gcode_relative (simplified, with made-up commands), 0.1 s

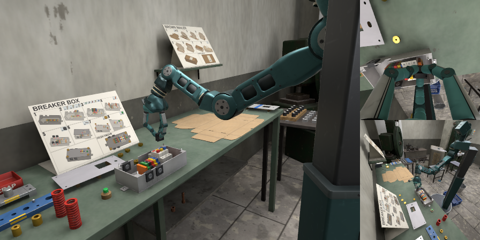R 365 503 127, -2 -1 -100, 21 -98 1, 13, tips 0 -12 151, 11 6 150, -18 10 153. Base. Camera -548 334 433, 96 8 -27, 7 -100 -6

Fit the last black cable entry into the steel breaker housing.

G91 G1 X-14.9 Y16.4 Z-5.2 A-0.2 B0.0 C2.0 S0.0
